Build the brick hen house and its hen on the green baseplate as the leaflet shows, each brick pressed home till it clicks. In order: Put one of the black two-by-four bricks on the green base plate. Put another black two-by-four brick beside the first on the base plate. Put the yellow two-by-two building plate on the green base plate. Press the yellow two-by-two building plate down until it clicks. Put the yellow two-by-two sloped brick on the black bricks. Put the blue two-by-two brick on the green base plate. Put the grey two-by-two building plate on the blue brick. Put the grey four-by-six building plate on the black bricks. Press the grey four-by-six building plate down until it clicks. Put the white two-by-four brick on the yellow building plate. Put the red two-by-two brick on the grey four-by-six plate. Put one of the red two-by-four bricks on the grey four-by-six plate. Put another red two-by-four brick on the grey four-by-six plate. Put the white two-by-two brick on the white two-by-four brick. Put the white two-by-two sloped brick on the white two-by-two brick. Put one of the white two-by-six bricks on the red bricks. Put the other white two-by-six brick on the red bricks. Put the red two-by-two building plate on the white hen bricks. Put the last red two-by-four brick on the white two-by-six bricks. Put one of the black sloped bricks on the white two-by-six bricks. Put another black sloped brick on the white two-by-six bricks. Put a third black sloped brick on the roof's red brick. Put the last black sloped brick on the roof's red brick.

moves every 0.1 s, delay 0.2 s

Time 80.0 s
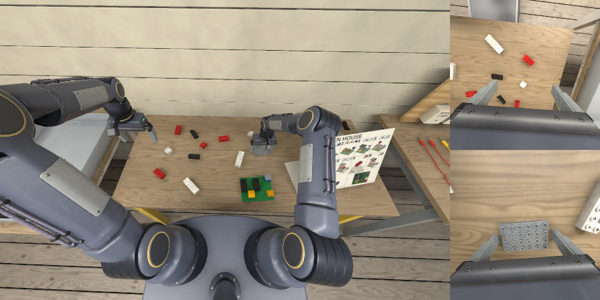C556 R553703389500600500400500494109e568589335 L416630354500600500400500504110e421532286

hold
R500499499500500500460
R500499499500500500460
R500499499501500500460
hold
R501499499500500500460
R501499500500500500490
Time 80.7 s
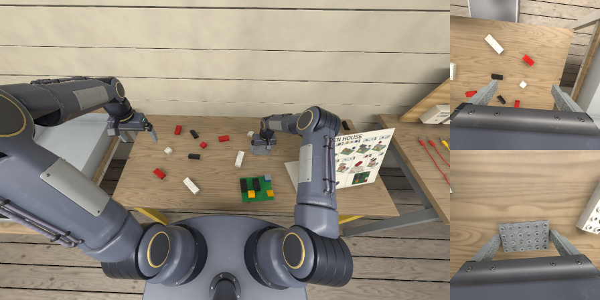C556 R553704388500600500400500493095e568589335 L416630355500600500400500504110e421532286

R500499500500500500490
R500499499500500500490
hold
hold
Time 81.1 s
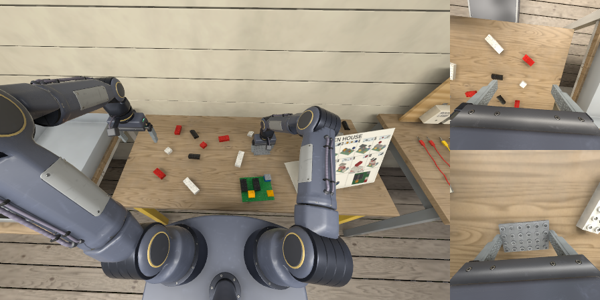C556 R553703389500600500400500493095e568589335 L416630355500600500400500504110e421532286

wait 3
R500491499
R499483496
R494475483e505474491
R488473466e502463487
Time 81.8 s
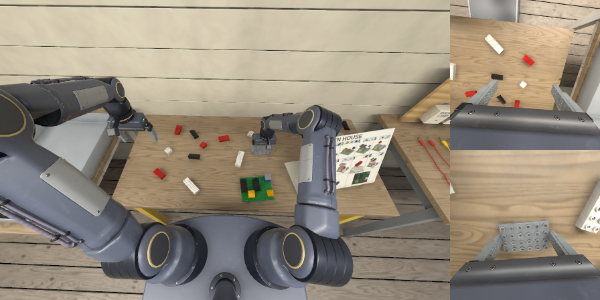C556 R553701388500600500400500494095e568588335 L416630354500600500400500504110e421532286

R482475452
R479481444
R478486440
R478490440499501500500
